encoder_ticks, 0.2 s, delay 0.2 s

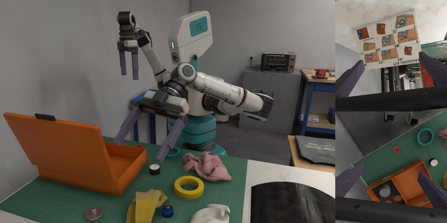R joints 157 14 -117 72 -28 106 -129, 363 -85 389, 0 0 -100, 0 100 0, 128. L joints 129 67 -103 87 -111 73 -136, 616 509 329, 76 29 -59, -39 92 -5, 128. Torso joints 403. Base. Camera 848 1012 629, -51 -79 -34, -84 54 -1
3831,2209,712,2872,1729,3259,586,128,3517,2807,881,3041,789,2873,501,128,403,0,0,2048

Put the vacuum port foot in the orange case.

3830,2209,712,2872,1729,3259,586,128,3498,2796,902,3004,849,2898,601,128,403,0,0,2048
